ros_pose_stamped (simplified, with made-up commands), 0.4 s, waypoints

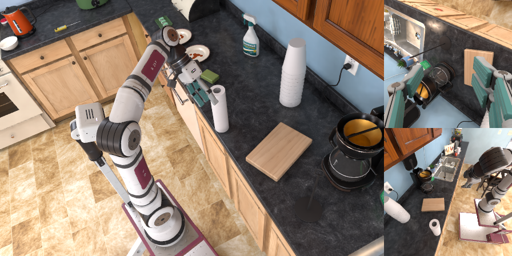R 554 75 522, 15 -55 -82, -6 83 -56, 70. Camera 179 -567 1282, 26 58 -77, 81 -57 -16
pose: {position: {x: 0.5545, y: 0.0752, z: 0.5218}, orientation: {x: -0.051, y: 0.953, z: -0.290, w: 0.065}}
gripper: {position: 0.0702}

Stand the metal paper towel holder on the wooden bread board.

pose: {position: {x: 0.5828, y: 0.0084, z: 0.4749}, orientation: {x: -0.159, y: 0.877, z: -0.454, w: -0.006}}
